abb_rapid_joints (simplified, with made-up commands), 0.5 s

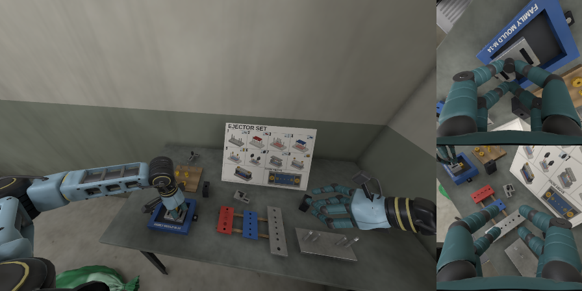R joints 2 52 10 135 -94 78 -109, 416 -183 251, 38 65 -66, 86 -52 -1, 26, tips 19 -21 131, 19 21 131, -19 21 131, -19 -21 131. L joints 58 71 -74 130 -109 84 114, 365 245 93, 4 0 -100, 56 83 2, 9, tips 19 12 129, 19 -13 130, -19 -4 130, -19 4 130. Torso joints 761. Base. Camera 136 23 623, 76 20 -62, 26 -97 0
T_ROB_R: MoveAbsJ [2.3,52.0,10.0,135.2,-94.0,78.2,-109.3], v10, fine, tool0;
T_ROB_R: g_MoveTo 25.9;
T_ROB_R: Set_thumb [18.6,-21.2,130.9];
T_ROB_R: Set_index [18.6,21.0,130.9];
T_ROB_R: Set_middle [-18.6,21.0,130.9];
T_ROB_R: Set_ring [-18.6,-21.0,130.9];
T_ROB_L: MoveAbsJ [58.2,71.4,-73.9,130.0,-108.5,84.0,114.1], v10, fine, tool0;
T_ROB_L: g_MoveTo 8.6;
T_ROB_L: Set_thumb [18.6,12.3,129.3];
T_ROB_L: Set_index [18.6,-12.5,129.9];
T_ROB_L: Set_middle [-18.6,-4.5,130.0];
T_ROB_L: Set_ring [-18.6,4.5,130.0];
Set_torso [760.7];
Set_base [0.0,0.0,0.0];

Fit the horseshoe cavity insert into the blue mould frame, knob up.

T_ROB_R: MoveAbsJ [2.0,52.0,10.1,135.2,-94.1,78.1,-109.5], v10, fine, tool0;
T_ROB_R: g_MoveTo 26.4;
T_ROB_R: Set_thumb [18.6,-21.9,130.7];
T_ROB_R: Set_index [18.6,22.1,131.1];
T_ROB_R: Set_middle [-18.6,22.1,131.1];
T_ROB_R: Set_ring [-18.6,-22.1,131.1];
T_ROB_L: MoveAbsJ [57.5,71.4,-74.1,129.5,-108.6,83.5,114.6], v10, fine, tool0;
T_ROB_L: g_MoveTo 0.0;
T_ROB_L: Set_thumb [18.6,-16.0,111.3];
T_ROB_L: Set_index [18.6,29.0,97.3];
T_ROB_L: Set_middle [-18.6,34.0,93.3];
T_ROB_L: Set_ring [-18.6,-34.0,93.3];
Set_torso [761.9];
